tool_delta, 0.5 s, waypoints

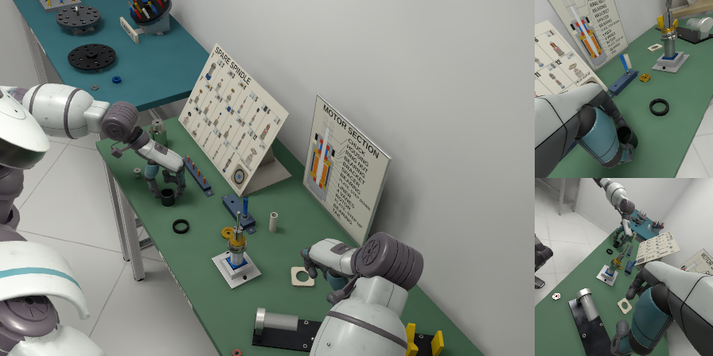R 177 924 612, 0 100 0, -50 -1 87, 27, tips 24 25 133, 25 91 135, 9 54 93. L -215 1105 1036, 1 98 -18, -100 0 -6, 19, tips 21 -29 153, 23 -83 155, 9 -54 84. Base. Camera 1143, 5 70 71, 100 -7 0

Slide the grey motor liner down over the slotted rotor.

R500500500500500500501t500500500i500500500m500500500 L523487461500500502485t501485497i502514497m500499495 B500500500
